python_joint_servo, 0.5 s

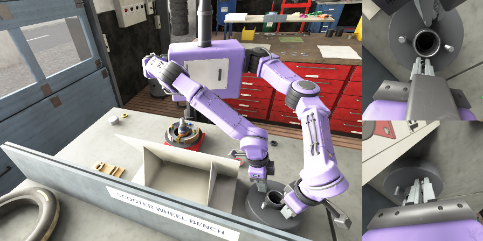R joints 106 -18 44 57 -27 -52 3, 546 161 68, 13 27 -96, -90 43 0, 11. L joints 82 20 89 42 -52 -107 -99, 640 209 67, -14 -7 -99, -42 91 0, 11. Torso joints 821. Base. Camera 952 -90 672, -81 -4 -59, 0 100 -7
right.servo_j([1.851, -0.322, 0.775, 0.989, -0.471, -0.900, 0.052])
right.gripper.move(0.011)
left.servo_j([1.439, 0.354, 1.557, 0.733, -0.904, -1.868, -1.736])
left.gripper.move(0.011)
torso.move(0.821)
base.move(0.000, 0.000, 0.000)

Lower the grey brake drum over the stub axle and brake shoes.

right.servo_j([1.996, -0.273, 0.826, 1.103, -0.430, -0.941, 0.093])
right.gripper.move(0.000)
left.servo_j([1.515, 0.434, 1.589, 0.891, -0.839, -1.984, -1.593])
left.gripper.move(0.000)
torso.move(0.822)
base.move(0.000, 0.000, 0.001)
